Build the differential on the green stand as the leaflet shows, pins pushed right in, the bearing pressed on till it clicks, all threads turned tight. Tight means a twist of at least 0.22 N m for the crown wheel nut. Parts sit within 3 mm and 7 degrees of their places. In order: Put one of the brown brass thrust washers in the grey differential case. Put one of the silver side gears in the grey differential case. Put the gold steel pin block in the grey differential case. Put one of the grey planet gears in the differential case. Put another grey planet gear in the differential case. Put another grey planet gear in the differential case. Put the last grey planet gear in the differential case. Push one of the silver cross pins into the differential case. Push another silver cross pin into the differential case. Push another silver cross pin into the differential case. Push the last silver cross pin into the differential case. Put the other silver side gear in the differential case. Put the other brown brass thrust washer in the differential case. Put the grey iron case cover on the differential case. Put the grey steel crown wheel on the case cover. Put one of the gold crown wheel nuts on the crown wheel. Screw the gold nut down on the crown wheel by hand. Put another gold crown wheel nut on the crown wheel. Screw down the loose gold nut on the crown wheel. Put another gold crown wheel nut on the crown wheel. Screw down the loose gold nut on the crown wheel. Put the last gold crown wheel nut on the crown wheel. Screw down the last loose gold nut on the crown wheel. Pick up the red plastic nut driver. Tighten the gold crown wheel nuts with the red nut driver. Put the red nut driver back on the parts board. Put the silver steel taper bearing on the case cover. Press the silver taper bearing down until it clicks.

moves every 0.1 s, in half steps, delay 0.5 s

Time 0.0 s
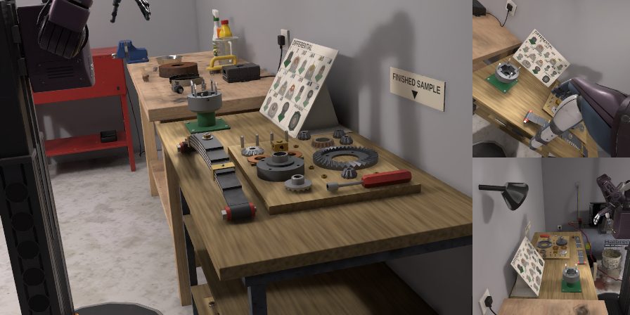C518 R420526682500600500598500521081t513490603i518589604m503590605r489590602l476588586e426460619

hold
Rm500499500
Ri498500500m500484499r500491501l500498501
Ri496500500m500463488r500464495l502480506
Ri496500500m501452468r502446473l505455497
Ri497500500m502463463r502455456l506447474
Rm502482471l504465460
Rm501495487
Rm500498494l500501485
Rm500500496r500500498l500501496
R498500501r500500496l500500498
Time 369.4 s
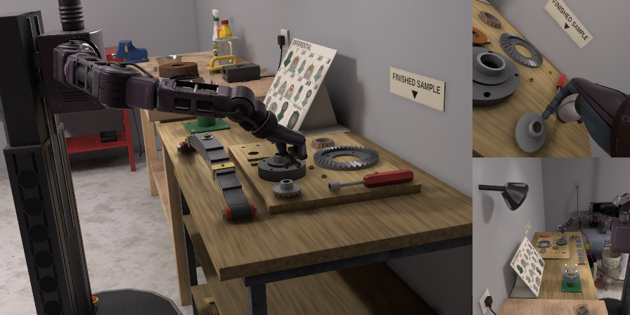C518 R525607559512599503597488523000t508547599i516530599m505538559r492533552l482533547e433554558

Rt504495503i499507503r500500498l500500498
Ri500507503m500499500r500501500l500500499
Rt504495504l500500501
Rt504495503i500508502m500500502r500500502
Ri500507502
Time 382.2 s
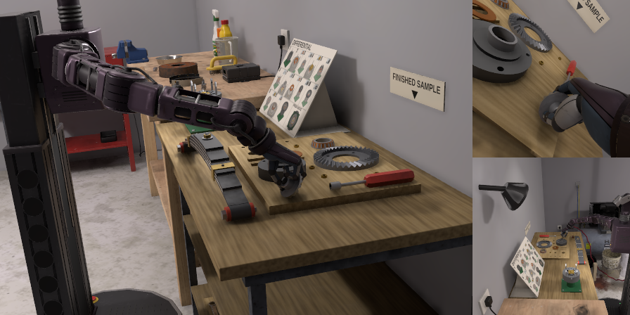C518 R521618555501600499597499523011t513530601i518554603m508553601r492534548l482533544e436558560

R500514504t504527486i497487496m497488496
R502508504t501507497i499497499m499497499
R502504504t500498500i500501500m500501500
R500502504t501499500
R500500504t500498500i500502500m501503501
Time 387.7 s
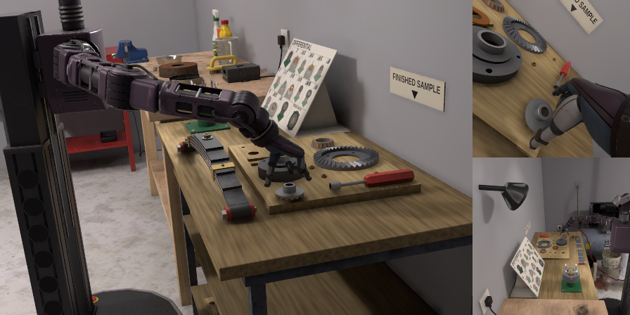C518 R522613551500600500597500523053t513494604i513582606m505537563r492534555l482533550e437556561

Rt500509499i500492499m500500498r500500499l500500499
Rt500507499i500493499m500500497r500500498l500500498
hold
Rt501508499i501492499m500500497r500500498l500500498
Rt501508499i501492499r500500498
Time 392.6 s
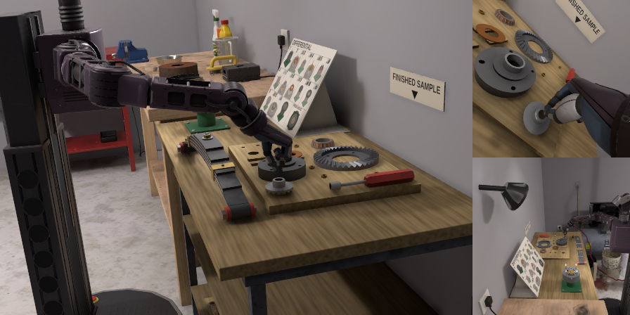C518 R516608562500600500597500523000t512536604i515547606m505536558r492534551l482534546e429553555

Ri500503499m500512499r501514498l499521494
Rt500499500r500507499l500508496
Rl500504498
Rm500502500
hold
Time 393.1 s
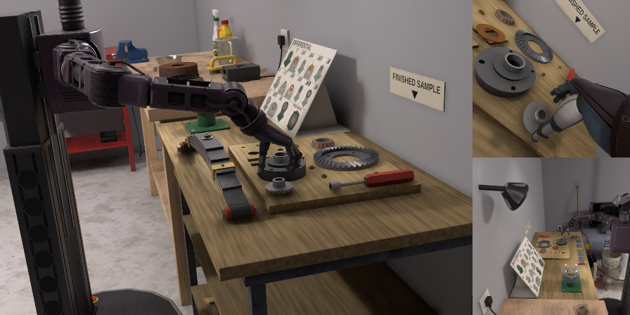C518 R516608562500600500597500523079t513493604i518588605m503580606r489580604l477574592e429553555

hold
Rt499511501i500488501m500488500r500488500l500491504
Rt499515501
Rt500514501i500487501m500488500r500489500l500492504
Rt500511500i500489500m500488500r500489500l500493503
Rt500506500i500494500m500492500r500492500l500491502
Rt500506500m500498500l501493501
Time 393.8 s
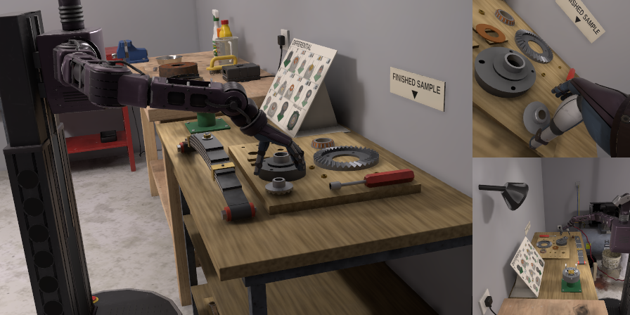C518 R516608562500600500597500523081t513490603i518589604m503590605r489590602l476587586e429553555

Rt500503500i500497500m500496500r500497500l500496500
Rt500503500i500496500m500496500r500496500l500498500
Rt500505500m500497500l500498500
Rt501515498i500492499m500496499
Rt500503500i500498500m500498500
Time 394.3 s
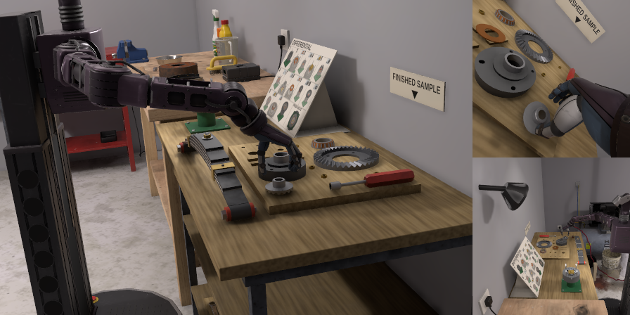C518 R516608562500600500597500523050t513508605i518571605m503571605r490571603l477572592e429553555

Rt500497500i500501500m500499500
R498504501i500503500
R498512501
R499520503
R499526503
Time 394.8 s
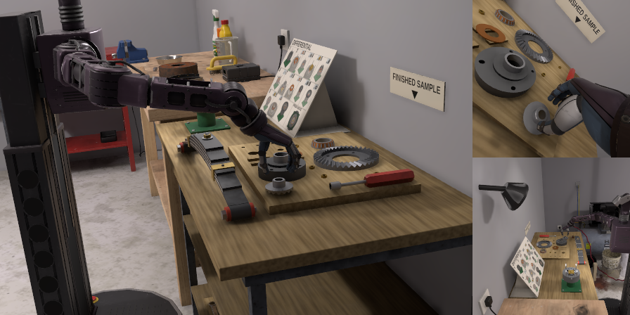C518 R516608562500600500597500523035t513518604i518565605m503567605r490567602l477569592e429553555

R499524503
R498522501
R498516501
hold
hold
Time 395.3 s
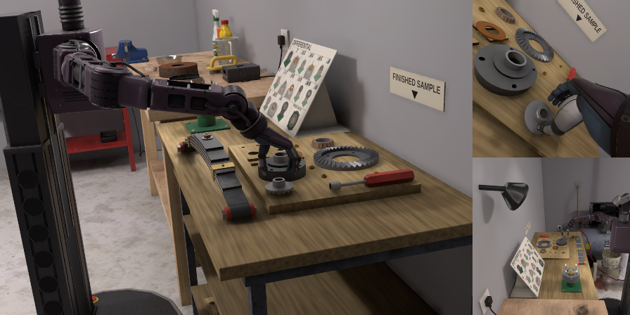C518 R516612562500600500597500523042t513512605i518567605m503567605r490567602l477569592e429554556

hold
Rt500505500i500495500m500495500r500495500l500495500
hold
Rt500505500m500495500r500494500
R497498504t500505500i500496500m500495500r500494500l500495500
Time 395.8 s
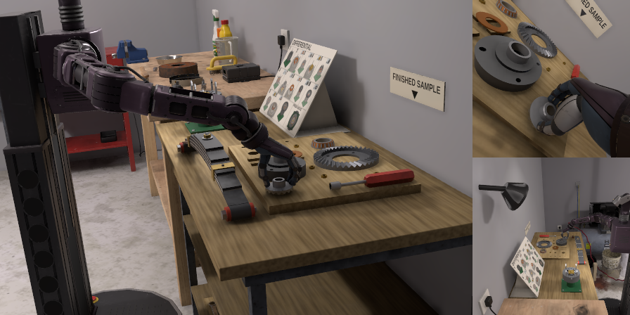C518 R517616562500600500597500523042t513512605i518567605m503567605r490567602l477569592e430556556

Rt500504500i500496500m500495500r500494500l500495500
Rt500504500i500496500m500495500r500494500l500495500
Rt500505500i500496500m500495500r500494500l500495500
Rt500501500i500496500m500501500r500494500l500495500
Rt500504499i500499500m500499499r500498500
Rt501513496i500495498m500496498
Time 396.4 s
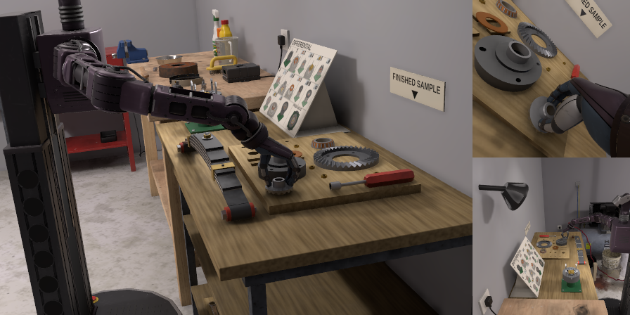C518 R516616562500600500597500523030t513518605i518561605m504560605r490560603l477562592e430556556

Rt502521493i500491497m500493498
Rt501517495i500492498m500494498
Rt500515496m500493498
Rr500499500
hold
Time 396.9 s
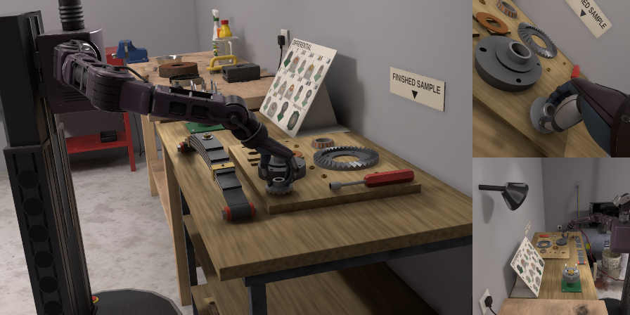C518 R516616562500600500597500523026t513520605i518558605m503558605r490552603l477555592e430556556

hold
hold
hold
hold
Rt501522492i499489497m501490497
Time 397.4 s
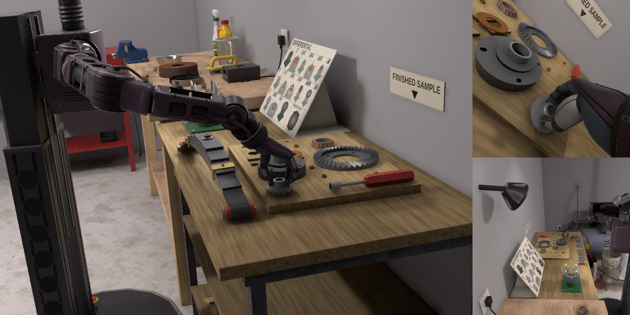C518 R516616562500600500597500523023t513523604i518557605m503558605r490553603l477555592e430556556

Rt502525490i499487496m501489496
Rt502526490i499486496m501488496r500499500l500498500
Ri499488496m501486495
Rt501525490r500495498
Rt500525490
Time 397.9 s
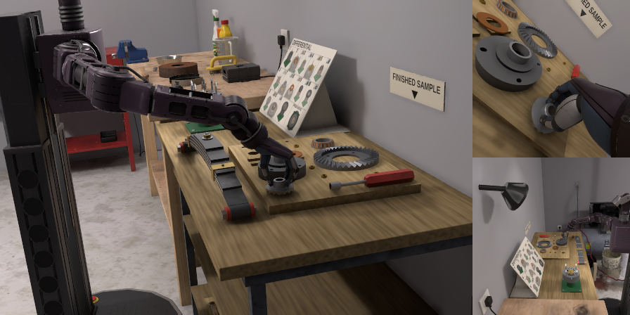C518 R516616562500600500597500523022t513523604i518556605m503558605r490552603l477555592e430556556

hold
hold
hold
hold
hold
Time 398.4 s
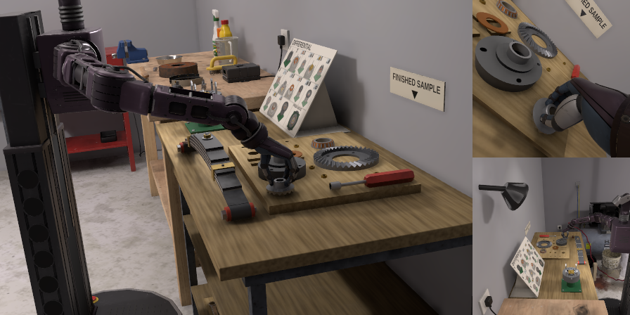C518 R516616562500600500597500523019t514525604i518553604m502559606r489551602l476553592e430556556

R499494503t499524490i499491497m502486495r501497499
R499488503
R499484503t499523491
R498484501t499526489i499490496m501485494
R498488501t500529487i499488496m501484494r501496499
Rt502524487i500492497m500492497
Rt504516491i500489496m500497500r500497499l500497500
Rt503510495i499491497m500498501l500496500
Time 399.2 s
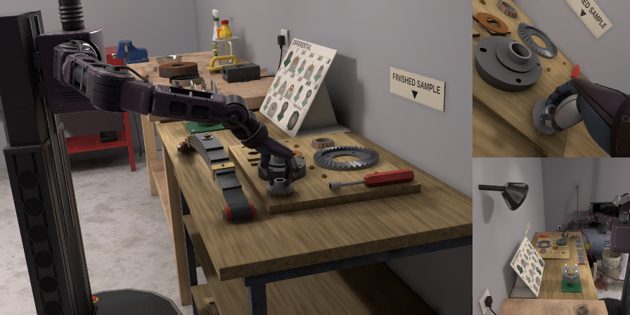C518 R516615562500600500597500523019t514525604i518553604m503559606r489551602l477553592e429555556

Rt502504499i499493498m500498501r500499500
Rt501501501i499495499m500499501l501497500
Rt501496503i500497500m500500501r500501501l501497500
Rt500493504i500499501m500502502
R499498503t500492504i500500501l500498500
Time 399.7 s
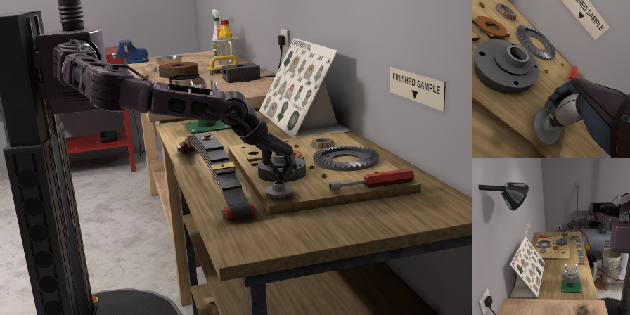C518 R517613561500600500597500523000t513544597i519548603m504546602r490548601l476552592e429555556

Rm500501501l500498500
Rt501502500i500497499m500498500
Rt501506498i500496499m500497499r500499500l500498500
Rt500501501i500497500m500496500r500496500
Ri500498501m500496501
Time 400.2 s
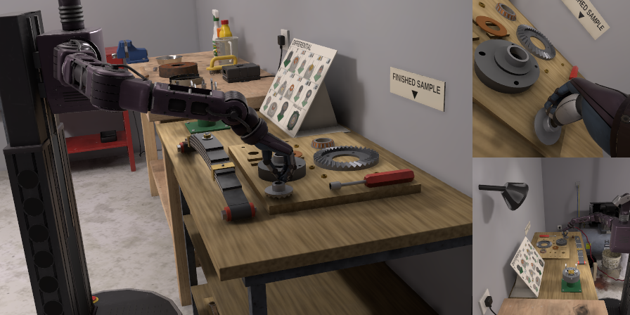C518 R516613561500600500597500523000t513539601i518548605m503547604r490548602l477547592e429555556

Rt499500502i500497501r500499500
R498496501i500496500r500501500
R496486500499498498500t501508497i499495498m500498498r500499499
R493478495502496495500t501508497i499495498m500497498r500499500
R485480483505488491500t501504498i499497499m500498499r500499500l500496500
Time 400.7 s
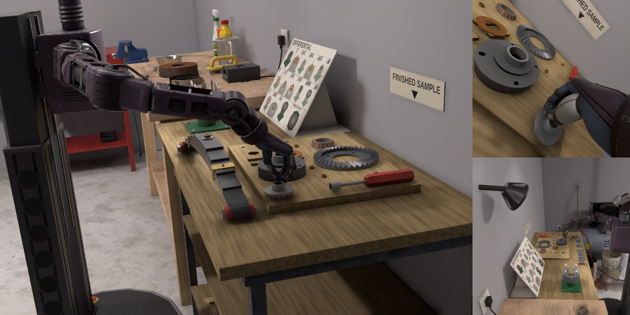C518 R517613562500600500597500523000t513537603i518546605m503544605r490547602l477544592e429555556

R478488473505480487500t501505499l500499500
R475494467506478484500i500496499
R476494469506480484500l500502500
R481494478505484487500t501504499i500497499
R487496486504488489500t500503499
